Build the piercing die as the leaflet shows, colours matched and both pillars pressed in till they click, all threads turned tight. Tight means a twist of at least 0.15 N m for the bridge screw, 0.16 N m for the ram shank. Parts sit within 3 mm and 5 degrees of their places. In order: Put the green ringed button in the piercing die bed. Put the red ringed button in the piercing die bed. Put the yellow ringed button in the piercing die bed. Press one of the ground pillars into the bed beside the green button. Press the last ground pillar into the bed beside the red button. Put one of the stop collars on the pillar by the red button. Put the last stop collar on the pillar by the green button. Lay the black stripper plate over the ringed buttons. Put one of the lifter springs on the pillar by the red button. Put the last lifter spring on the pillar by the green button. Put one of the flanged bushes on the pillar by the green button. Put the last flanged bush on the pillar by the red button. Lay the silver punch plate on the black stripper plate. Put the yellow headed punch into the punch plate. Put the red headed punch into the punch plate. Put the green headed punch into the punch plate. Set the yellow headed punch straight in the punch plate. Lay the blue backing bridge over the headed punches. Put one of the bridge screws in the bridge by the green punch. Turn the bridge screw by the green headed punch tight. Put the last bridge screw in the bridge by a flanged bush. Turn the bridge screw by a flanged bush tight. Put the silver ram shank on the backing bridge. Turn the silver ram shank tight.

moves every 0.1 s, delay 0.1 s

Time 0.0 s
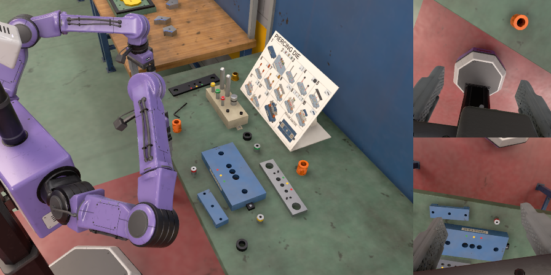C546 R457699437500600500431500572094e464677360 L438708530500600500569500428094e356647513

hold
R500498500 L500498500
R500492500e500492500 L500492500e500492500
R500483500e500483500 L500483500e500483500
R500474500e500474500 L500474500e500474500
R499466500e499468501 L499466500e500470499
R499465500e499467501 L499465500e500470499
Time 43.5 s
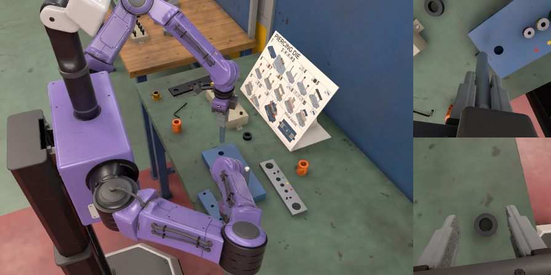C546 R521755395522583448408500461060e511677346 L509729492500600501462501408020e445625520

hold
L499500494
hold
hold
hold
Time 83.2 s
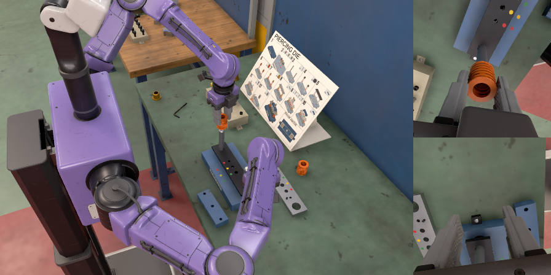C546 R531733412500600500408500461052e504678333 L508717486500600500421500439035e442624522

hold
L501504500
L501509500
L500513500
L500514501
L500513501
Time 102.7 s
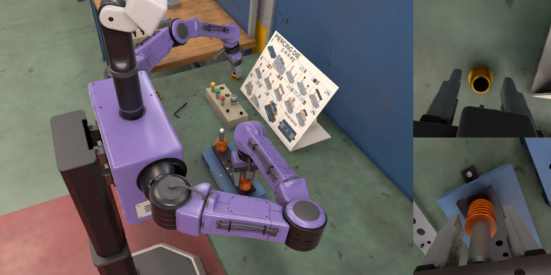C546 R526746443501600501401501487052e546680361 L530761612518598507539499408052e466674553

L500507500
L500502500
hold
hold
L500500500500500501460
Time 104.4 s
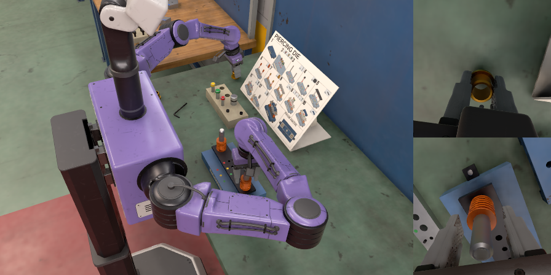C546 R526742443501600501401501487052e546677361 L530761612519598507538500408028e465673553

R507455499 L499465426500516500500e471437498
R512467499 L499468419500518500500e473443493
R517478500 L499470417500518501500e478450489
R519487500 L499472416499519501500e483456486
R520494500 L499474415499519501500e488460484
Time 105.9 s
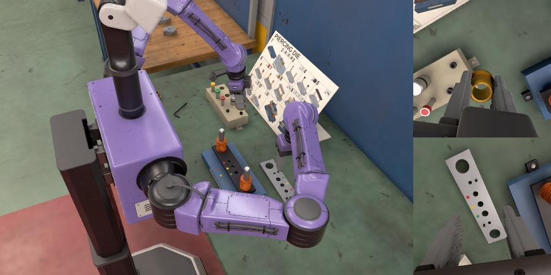C546 R562729443500600500401500486052e546674360 L529733521519598494470500404028e455625536

R528506500 L499486412499519500500
L499486412499520500500
R505501500 L499486412499520500500
L499486412499519500500
L499486412499519500500
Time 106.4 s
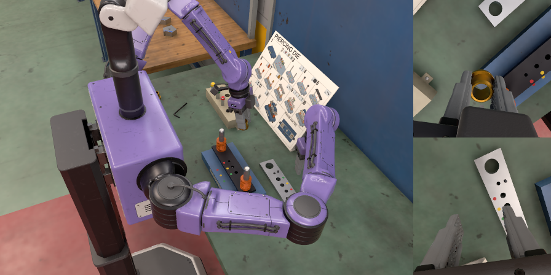C546 R574732442500600500401500486052e546677363 L528728488517598490447501415028e461620524

L499487412499519500500e526499464
L499487413499519500500e526502464
L499488416499519500500e526505465
L499489429499515500500
L499492445499512500500
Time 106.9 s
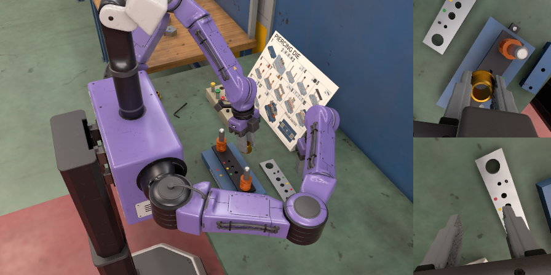C546 R574733442500600500401500486052e546677363 L527723456514598487428501431028e470619510

L499495466
hold
hold
hold
hold
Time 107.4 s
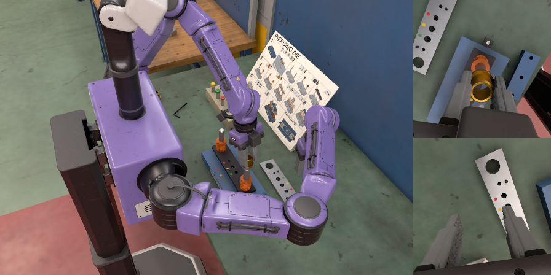C546 R574733442500600500401500486052e546677363 L527721442513598484421500438028e474620503

hold
hold
hold
L500505500
L500510500
L500514500
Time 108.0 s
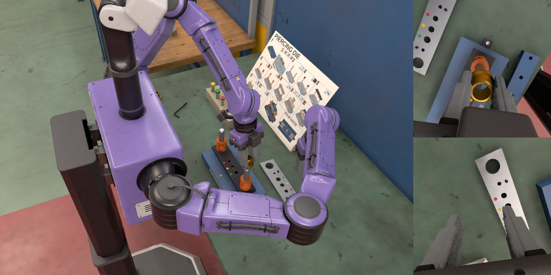C546 R574733442500600500401500486052e546677363 L527721441513598484421500438028e474620503

L501515500
L500514501
L500512500
L499508500
hold
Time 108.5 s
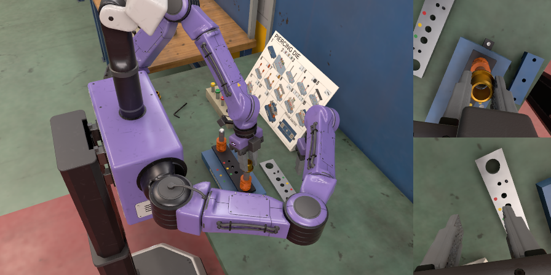C546 R574733442500600500401500486052e546677363 L527726441512598484421500438028e477622501

L500502500
hold
hold
hold
L500506500
L500513500
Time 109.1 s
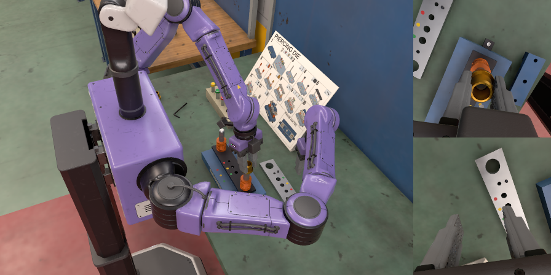C546 R574733442500600500401500486052e546677363 L527728441513598484421500438028e477622501

L500522500
L500527500
L499526500
L499521500
L499513500
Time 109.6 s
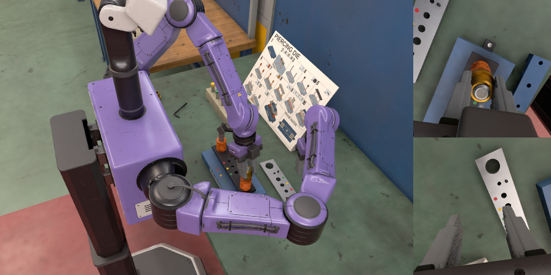C546 R574733442500600500401500486052e546677363 L527735441512598484421500438028e481625498

hold
hold
hold
L500500500
hold
L500500500500500501516
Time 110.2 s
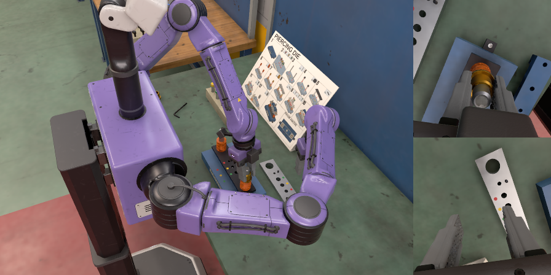C546 R574733442500600500401500486052e546677363 L527739441513598484421500438028e482626496

hold
hold
L500500501500500500500
L500498500
L500490500
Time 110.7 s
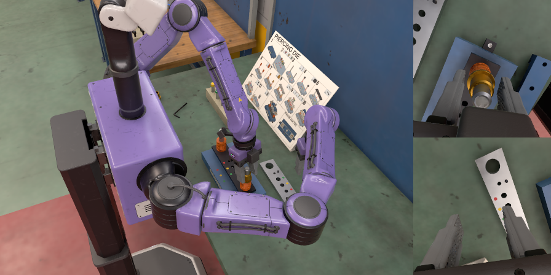C546 R574733442500600500401500486052e546677363 L527739441512598484421500438044e482626497

L500478501
L500462504500501500500e484489521
L501452511500502500508
L504460532500506500500
L508477555500510500500
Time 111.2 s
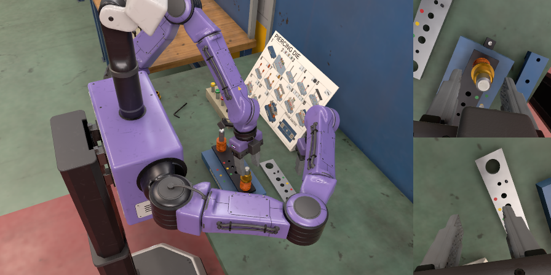C546 R574733442500600500401500486052e546677363 L527728443512598484421500439052e478623501

L510496575500513500500
L512506584500515500500
L511510588500515500500e482529567
L509511588500516500500e479532563
L505512588501516500500e475534559
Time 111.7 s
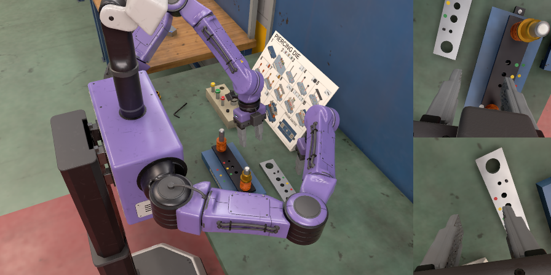C546 R574733442500600500401500486052e546677363 L532725471509598482411500454052e471628524

L500513588501517500500
L494513588501518500500
L488513588501518500500
L482513586501519500500
L476513585501519500500e458531533
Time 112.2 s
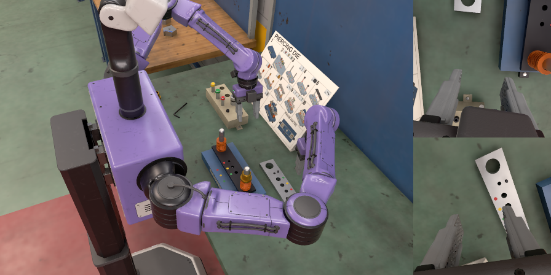C546 R574733442500600500401500486052e546677363 L530731508505598480402500478052e457642548

L469514582501520501500e454532530
L463514580500520501500
L456514574500520501500
L453512567501519500500
L458510551501516500500
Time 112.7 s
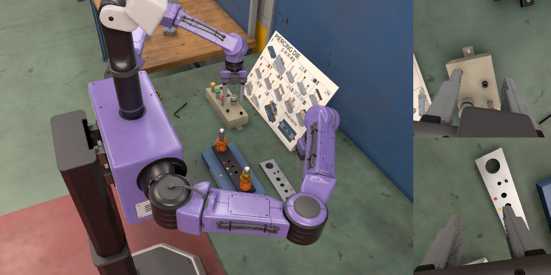C546 R574733442500600500401500486052e546677363 L519735535500598479400500502052e443652557

L466507537501512500500
L470506530501510500500
L468506530501510500500
L460508535501512501500
L454509539500513501500
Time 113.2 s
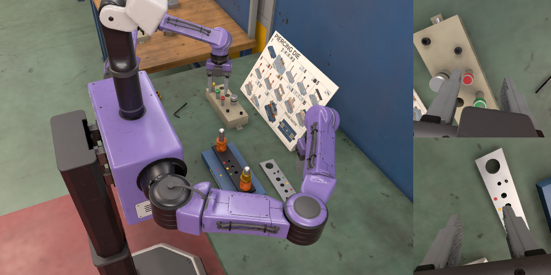C546 R574733442500600500401500486052e546677363 L505738551497598480402501518052e427661561

L459509533500512501500
L465508525500509500500
L463508518501509500500
L454509517501509500500e458558485
L439513518501512500500e451570474
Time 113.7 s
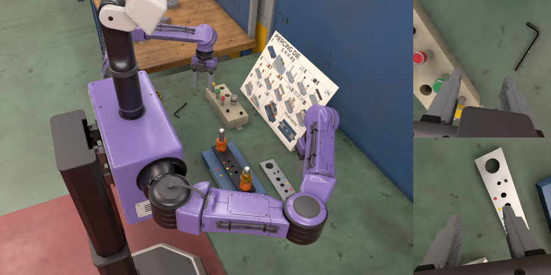C546 R574733442500600500401500486052e546677363 L490742562494598481405501532052e412675560

L426516522500513501500e447568464
L417517524501514501500
L414518524501515501500
L414517524501515501500
L418517522501515501500e462524455
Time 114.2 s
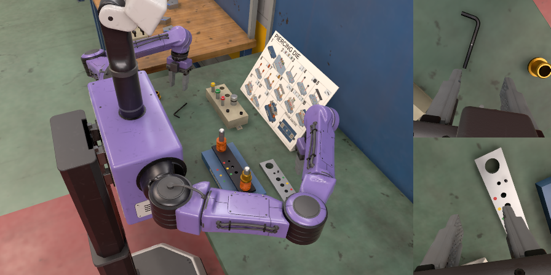C546 R574733442500600500401500486052e546677363 L462748570492598482413501549052e392700547

L430514519500512502500e470514464
L446511514500509502500e478504474
L467506509e487500486
Le493498494
hold
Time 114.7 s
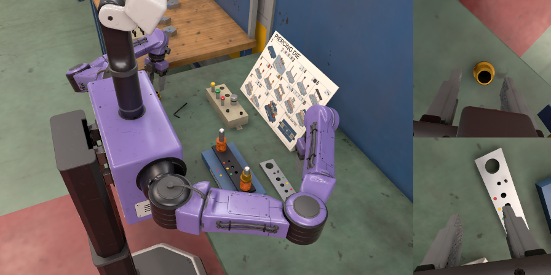C546 R574732442500600500401500486052e546677363 L439753577488598484420501560052e381707534

hold
hold
L500507500e499499499
L500515500e499499499
L500525500e500504497
L500530500
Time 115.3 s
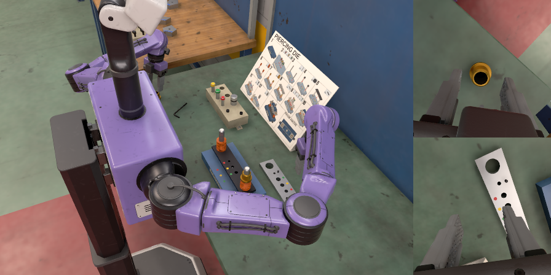C546 R574732442500600500401500486052e546677363 L439754577488598484420500560052e380706533

L500529501
L500523501
L500515500501501500500
hold
hold
